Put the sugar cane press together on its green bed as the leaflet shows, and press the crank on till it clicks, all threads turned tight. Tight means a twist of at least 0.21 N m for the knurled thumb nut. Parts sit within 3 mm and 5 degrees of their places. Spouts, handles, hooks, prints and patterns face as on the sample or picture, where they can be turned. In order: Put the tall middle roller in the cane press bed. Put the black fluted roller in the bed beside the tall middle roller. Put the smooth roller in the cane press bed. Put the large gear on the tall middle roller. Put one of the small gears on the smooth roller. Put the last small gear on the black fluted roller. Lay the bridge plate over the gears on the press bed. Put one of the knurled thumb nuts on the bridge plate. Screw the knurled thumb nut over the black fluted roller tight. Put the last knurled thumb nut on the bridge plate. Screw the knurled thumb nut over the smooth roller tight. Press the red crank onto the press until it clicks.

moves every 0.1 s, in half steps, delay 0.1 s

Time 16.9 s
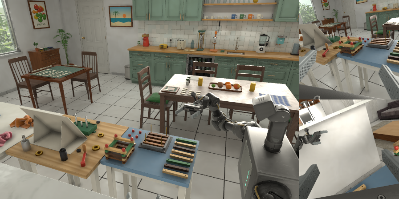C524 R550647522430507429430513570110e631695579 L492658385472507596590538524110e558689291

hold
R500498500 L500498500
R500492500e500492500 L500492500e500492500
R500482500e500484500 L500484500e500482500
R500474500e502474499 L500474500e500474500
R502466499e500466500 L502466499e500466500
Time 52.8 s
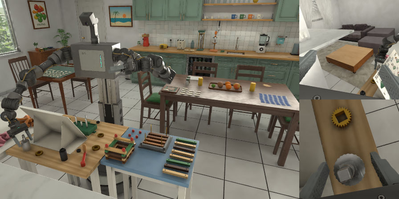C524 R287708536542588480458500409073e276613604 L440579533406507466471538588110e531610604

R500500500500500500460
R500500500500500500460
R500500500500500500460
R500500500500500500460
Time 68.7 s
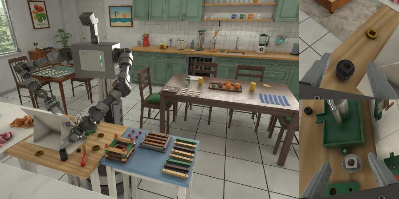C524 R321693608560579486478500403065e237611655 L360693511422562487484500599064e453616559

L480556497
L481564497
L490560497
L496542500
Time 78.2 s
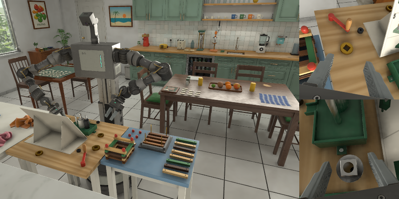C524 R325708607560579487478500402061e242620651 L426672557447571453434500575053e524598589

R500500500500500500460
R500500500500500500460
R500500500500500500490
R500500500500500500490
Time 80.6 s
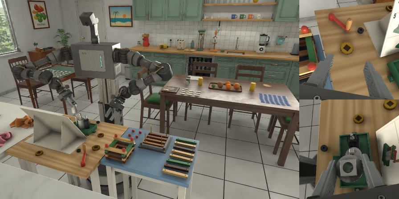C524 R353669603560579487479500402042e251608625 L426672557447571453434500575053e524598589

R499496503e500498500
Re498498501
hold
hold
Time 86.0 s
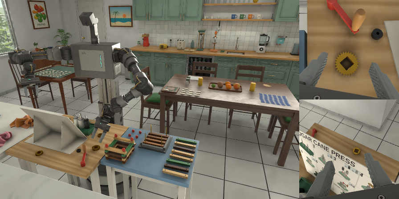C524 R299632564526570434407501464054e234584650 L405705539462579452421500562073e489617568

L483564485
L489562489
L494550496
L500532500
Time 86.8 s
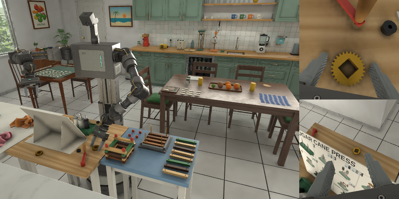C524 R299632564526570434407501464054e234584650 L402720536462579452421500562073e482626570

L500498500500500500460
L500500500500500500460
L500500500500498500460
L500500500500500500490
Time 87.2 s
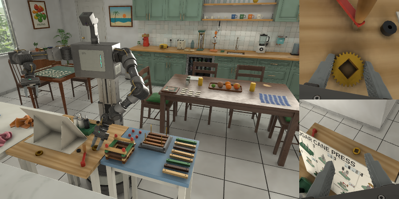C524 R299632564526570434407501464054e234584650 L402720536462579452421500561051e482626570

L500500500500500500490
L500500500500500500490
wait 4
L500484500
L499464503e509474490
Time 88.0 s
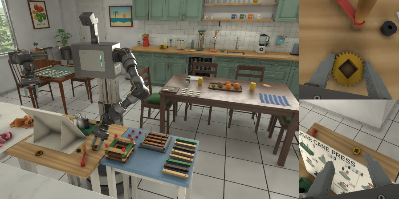C524 R299632564526570434407501464054e234584650 L402719536462579452421500561050e482626569

L489434515500504500500e513460484
R501500502 L475414536500510500500e512454482
L460412557500516500500e504460483
L449420574500520500500e491468482
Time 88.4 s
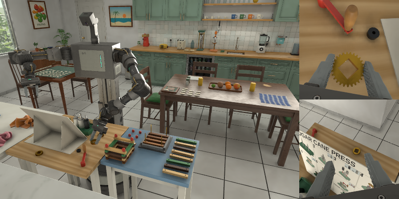C524 R300632564526570434407501464054e234584650 L398705542460579454425500566050e484618566

L441430584500524500500e473476481
L438434587500524500500e463478478
L436438588500524500500e452480476
L436442590500524500500e438478473
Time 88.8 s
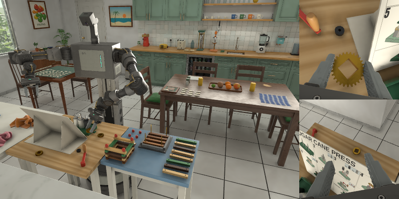C524 R299632564526570434407501464054e234584650 L387692559453579460436500577050e478613562

L437444591500526500500e424474470
L437446591500526500500e408468469
L437450591500526500500
L436456594500526500500
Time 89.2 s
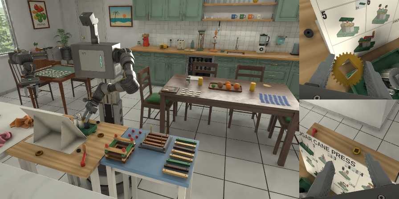C524 R299632564526570434407501464054e234584650 L375681577447579469450500587050e461608557

L433472597502526499500
L434488595502526499500
L445504580500522500500
L460512563500516500500
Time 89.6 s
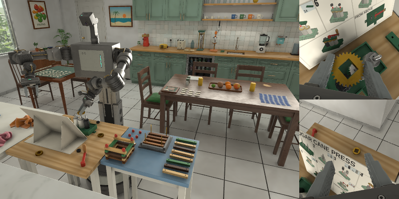C524 R299633564526570434407501464054e234584650 L362678595442579479466500594050e439606557

L479512534500508500500
L494504513500504500500
hold
hold
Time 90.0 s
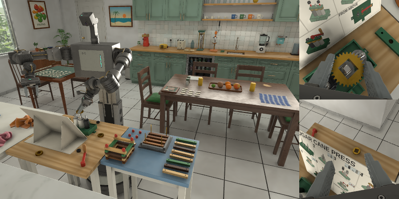C524 R299632564526570434407501464054e234584650 L360680599442579481469500595050e434608558

L500500500
hold
hold
L497504499
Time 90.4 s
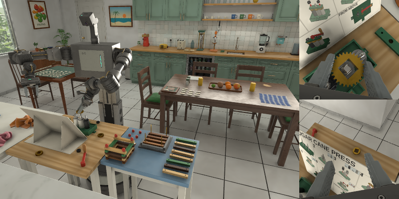C524 R299633564526570434407501464054e234584650 L359680599442579481469500595050e435609558

L497510499
L497526499e524534506
L500542500e539552512
L503550501e545562517
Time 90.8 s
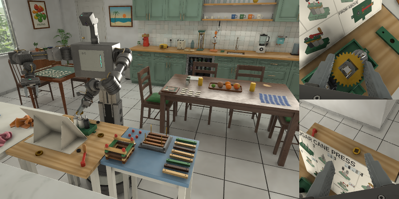C524 R299633564526570434407501464054e234584650 L359685599442579481469500595050e438614559

L503546501e542556518
L503540501e534544515
L500532500
L501524502
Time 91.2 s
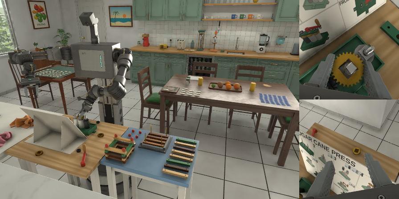C524 R300632564526570434407501464054e234584650 L359693599442579481469500595050e445624563

L500516500
L500508500
hold
hold
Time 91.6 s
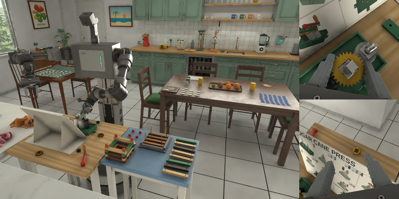C524 R299632564526570434407501464054e234584650 L359695599442579481469500595050e446625563

L500504500500500500512
hold
hold
hold
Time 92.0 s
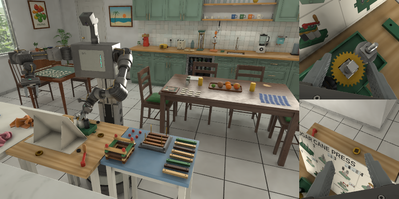C524 R299633564526570434407501464054e234584650 L359695599442579481469500595062e446626564

L500496500
L505484502
L512468502
L531448496500494500500
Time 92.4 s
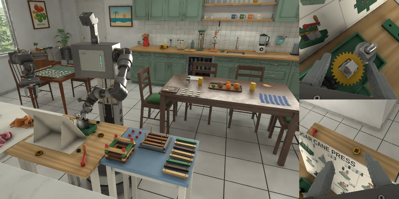C524 R299632564526570434407501464054e234584650 L360693599442579481469500595062e446624563

L551436487500488500503
L577448472500480500500
L593476459500472500500
L602506453500468500500
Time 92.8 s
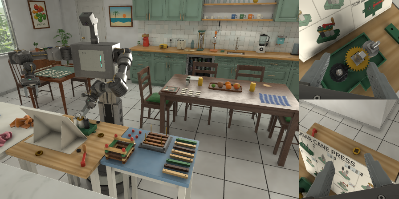C524 R299633565526570434407501464054e234584650 L373683595444579474458500591065e451614558

L601524451500468500500e666558544
L593544457500472500500e699600596
L585556460500474500500e698616637
L582570461500476500500e663604651
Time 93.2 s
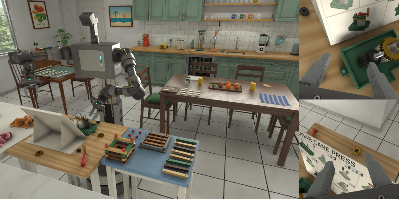C524 R300633564526570434407501464054e234584650 L391691586450579464441499581065e485630573

L575572462498476501500e615572629
L561564465496480501500e571542592
L545550472496486501500e540524557
L523528482498492501500e518512529
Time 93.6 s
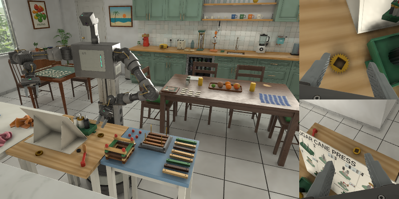C524 R299632565526570434407501464054e234584650 L404703580456579457431500572065e502639592

Le505506513
hold
hold
hold
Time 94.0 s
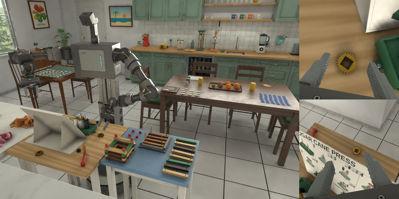C524 R299632564526570434407501464054e234584650 L405705579456579457429500571065e503640594

L500500500
L499502498
L493522492
L483544485
L482562486
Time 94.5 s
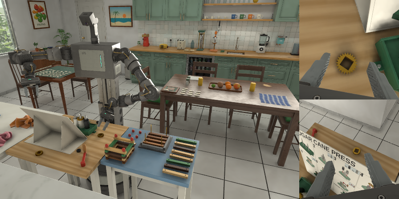C524 R300632564526570434407501464054e234584650 L404708578456579457429500571065e501642594

L487564490
L494552496
L497534497
L500516500
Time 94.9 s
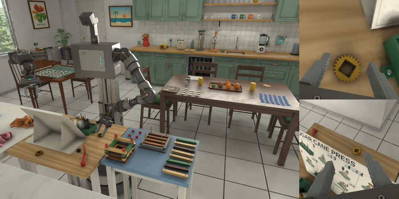C524 R299633564526570434407501464054e234584650 L402719576456579457429500571065e497646595

L500506500
hold
L500500500500500500460
L500500500500500500460
L500500500500500500460
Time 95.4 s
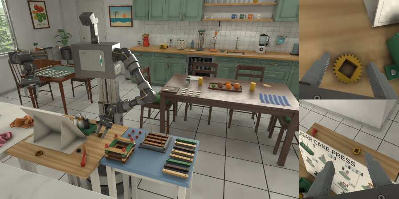C524 R299632564526570434407501464054e234584650 L401720576456579457429500571065e497646595

L500500500500500500460
L498500501500500500460
L500500500500500500490
L500500500500500500490
L500500500500500500490
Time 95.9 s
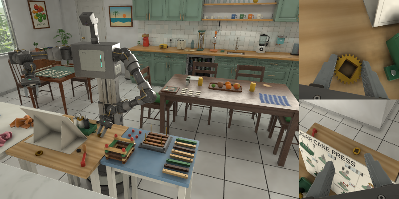C524 R299632564526570434407501464054e234584650 L401720576456579456429500571042e497646595

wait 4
L500486500
L498468501
L484438508500506500500
L468418517500512500500e495472461
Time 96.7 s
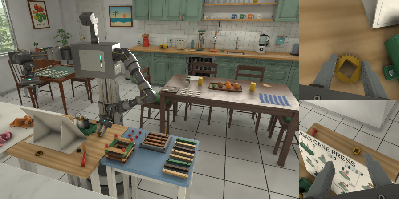C524 R299633564526570434407501464054e234584650 L401716576456579457430500571042e498645594

L453406523500518500500
L444408526500522500500
L438408529500524500500
L435410532500526500500
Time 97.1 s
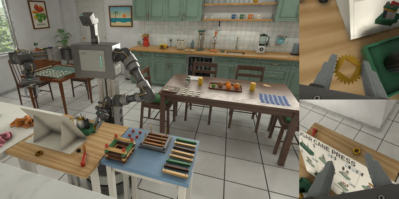C524 R300632564526570434407501464054e234584650 L392698581451578462439500579042e491638582

L436414534502526499500
L434420535502528499500e346386387
L428430535501530497500e343386407
L421440540499532496500e355408437
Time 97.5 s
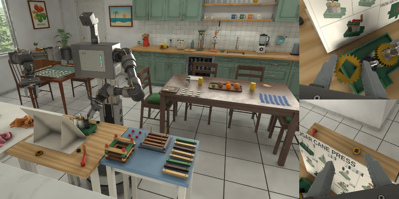C524 R299632564526570434407501464054e234584650 L379682587444578472454499589042e465620562

L412460545499536498500e381448472
L410484549499538498500e414492495
L407512552502538499500e438532512
L410530550501536502500e453552523
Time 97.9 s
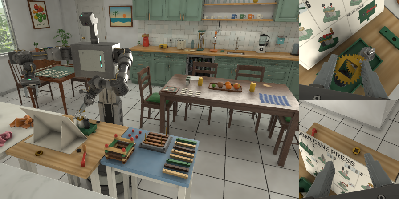C524 R299633565526570434407501464054e234584650 L361675596440579486478501597042e445615559

L427536539501530502500e466550524
L447528529501524502500
L470514516
hold
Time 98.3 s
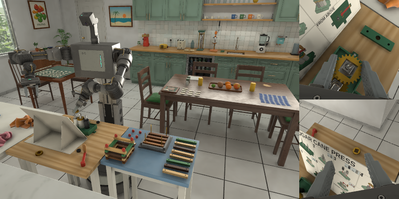C524 R299633564526570434407501464054e234584650 L348682604439579498497500600042e439623563

hold
hold
hold
L500504500
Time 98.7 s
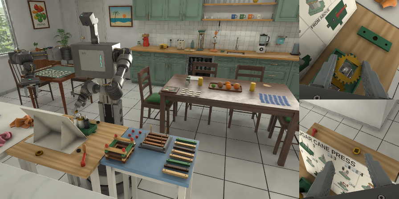C524 R300632564526570434407501464054e234584650 L348682604438579498497500600042e439623563

L500512500
L502526499
L502538499
L502542499498502501500
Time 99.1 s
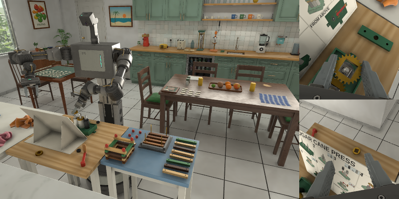C524 R299633564526570434407501464054e234584650 L347685604438579498497500600042e441627564

L502540499
L502534499500500500500
L500528500
L501522502
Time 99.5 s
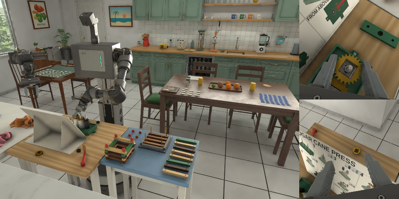C524 R299632564526570434407501464054e234584650 L347692604438579498497500600043e444632567

L503520501
L502510499
hold
hold
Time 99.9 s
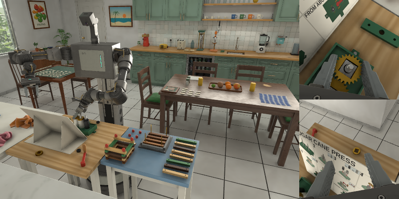C524 R300632565526570434407501464054e234584650 L348695604438578498497500600042e445634568

hold
L500506500499500498512
hold
hold
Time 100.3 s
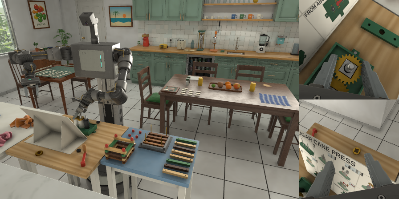C524 R299633565526570434407501464054e234584650 L348695604438578498497500600051e445634569

hold
L502496499
L504486500
L509470501
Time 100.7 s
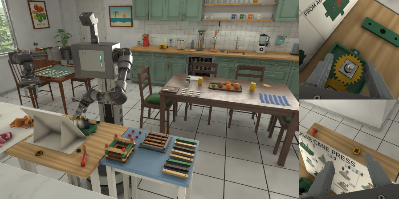C524 R299632564526570434407501464054e234584650 L348695604438579498497500600054e445633568

L516442502
L520420503
L523404508
L522402513
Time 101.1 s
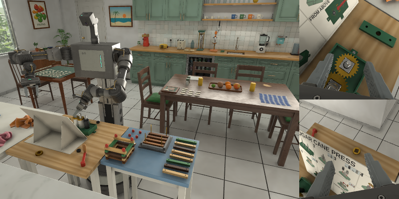C524 R299632564526570434407501464054e234584650 L351683604438578498497500600054e443623563

L518418514
L513440512e461420477
L507468508e473448487
Le487474494
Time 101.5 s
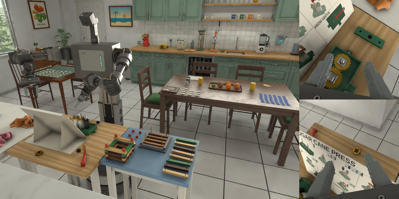C524 R299633565526570434407501464054e234584650 L354669607438578498497500600054e436608558

hold
L502500499
hold
B500500504
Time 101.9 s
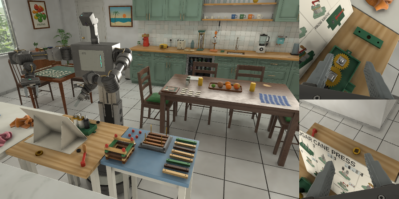C524 R299632564526570434407501464054e234584650 L354668607438579498497500600054e436608558

B500500514
B500500530
R506500498 B500500546
L506500498500500500500 B500500558
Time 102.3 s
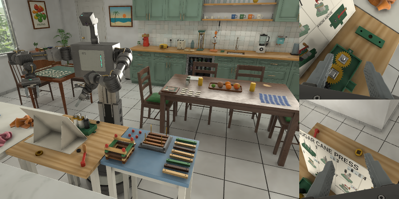C524 R306633560530570435409501458054e237584638 L358668605439579494492500600054e445608561

B500500567
R504498499 B500500572
R502498499 B500500572
B500500570
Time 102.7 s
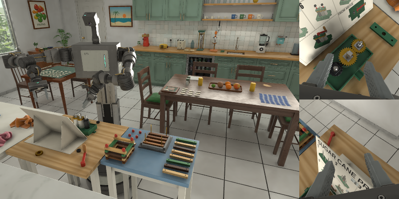C524 R332632544542570443419501441054e249584607 L374668599441579483472500596054e468608574

B500500563
B500500552
B500500539
R494500502 B500500524
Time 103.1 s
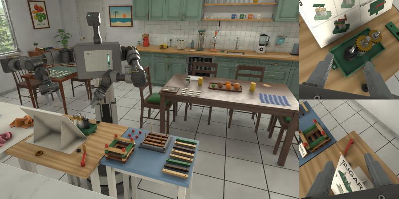C524 R357632536551570451430501428054e263584585 L389668598445579473456500590054e484608588

hold
R493500503 L496500500
hold
hold
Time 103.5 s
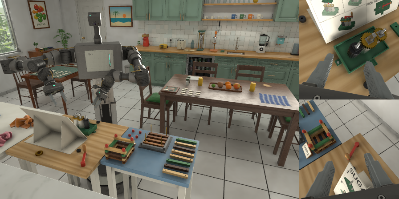C524 R360632535553570452432501426054e264584584 L391668598446579471453500588054e485608589

hold
hold
hold
hold
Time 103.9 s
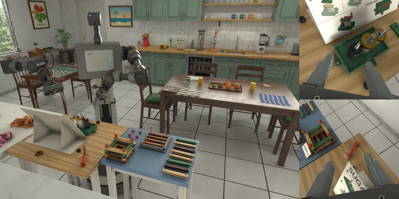C524 R360632535553570452432501426054e264584584 L391668598446579471454500589054e485608589

R486496480500492500512
R474492456501484502500
R460488432503474503500
R451488420504468505500
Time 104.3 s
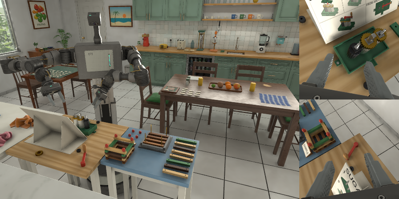C524 R357632530555571456438500422064e262584585 L391668598446579471454500589054e485608589

R442498418502464506500
R438514425502464506500
R435544444501466504500
R435568466501468504500
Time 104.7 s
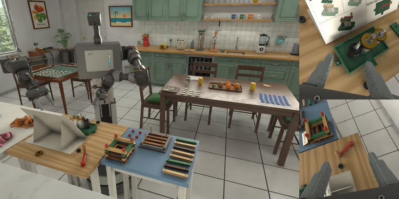C524 R345632515562574473458501409066e265584583 L391668598446579471453500589054e485608589

R437588488500472504500
R442594499500476504500
R448598510500478504500
R452598515500482504500
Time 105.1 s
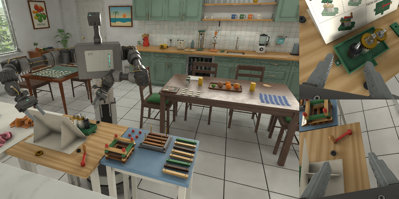C524 R333650513564575485476501403066e266589581 L391668598446579471454500589054e485608589

R456600519500484504500
R458602523500484504500
R458602523499484503500
R456602526501486502500
